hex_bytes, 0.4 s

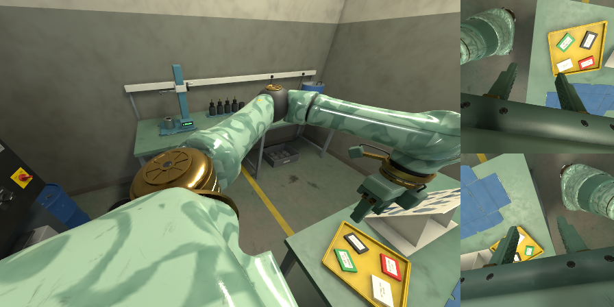R 454 344 -139, 0 100 -1, -95 0 -31, 60. L 336 339 219, 0 100 -1, 95 1 31, 60. Base. Head 72 36. Camera 746, 0 59 81, 100 0 0

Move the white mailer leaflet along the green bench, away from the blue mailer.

8008008008008008007458008008008008008007477F4928793800800
